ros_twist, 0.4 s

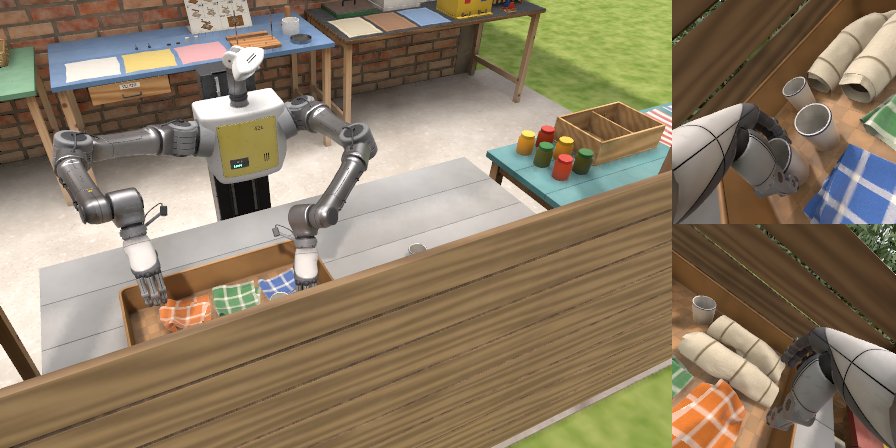R 697 -433 207, 0 0 -100, 100 0 0, 75, tips 11 5 134, 25 96 135, 7 97 136, -11 97 132. L 755 -51 69, 0 1 -100, -94 34 0, 48, tips 13 -16 134, 26 -77 136, 7 -84 135, -11 -78 131. Base. Camera 1764 -417 1188, -71 33 -62, 42 91 0

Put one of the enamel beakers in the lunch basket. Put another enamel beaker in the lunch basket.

right_twist: {linear: {x: 0.000, y: 0.000, z: 0.000}, angular: {x: 0.00, y: 0.00, z: 0.00}}
right_gripper: {position: 0.076}
right_thumb: {thumb_x: 0.000, thumb_y: 0.000, thumb_z: 0.000}
right_index: {index_x: 0.000, index_y: 0.000, index_z: 0.000}
right_middle: {middle_x: 0.000, middle_y: 0.000, middle_z: 0.000}
right_ring: {ring_x: 0.000, ring_y: 0.000, ring_z: 0.000}
left_twist: {linear: {x: 0.000, y: 0.001, z: -0.008}, angular: {x: 0.00, y: 0.00, z: 0.00}}
left_gripper: {position: 0.033}
left_thumb: {thumb_x: 0.000, thumb_y: 0.000, thumb_z: 0.000}
left_index: {index_x: 0.000, index_y: 0.000, index_z: 0.000}
left_middle: {middle_x: 0.000, middle_y: 0.000, middle_z: 0.000}
left_ring: {ring_x: 0.000, ring_y: 0.000, ring_z: 0.000}
cmd_vel: {linear: {x: 0.000, y: 0.000}, angular: {z: 0.000}}
